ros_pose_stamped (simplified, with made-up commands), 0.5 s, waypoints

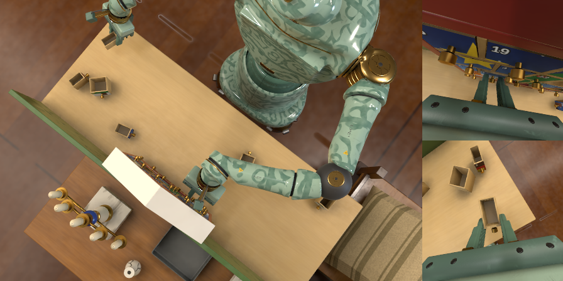R 400 -453 127, 35 -11 -93, -31 -95 0, 29. L 654 78 172, 55 0 -83, 1 -100 1, 18. Base. Camera 569 84 1335, -8 -6 -100, -62 79 0
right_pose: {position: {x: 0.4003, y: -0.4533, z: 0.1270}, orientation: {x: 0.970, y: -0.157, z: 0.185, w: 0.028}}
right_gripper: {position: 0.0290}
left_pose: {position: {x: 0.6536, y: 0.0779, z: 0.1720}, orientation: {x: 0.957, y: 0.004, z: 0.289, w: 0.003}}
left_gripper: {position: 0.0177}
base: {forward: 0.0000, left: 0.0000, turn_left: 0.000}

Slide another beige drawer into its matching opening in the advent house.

right_pose: {position: {x: 0.4616, y: -0.3409, z: 0.1825}, orientation: {x: 0.978, y: -0.096, z: 0.183, w: 0.016}}
right_gripper: {position: 0.0000}
left_pose: {position: {x: 0.6386, y: 0.0787, z: 0.1729}, orientation: {x: 0.957, y: 0.003, z: 0.289, w: 0.003}}
left_gripper: {position: 0.0577}
base: {forward: -0.0001, left: 0.0000, turn_left: 0.000}
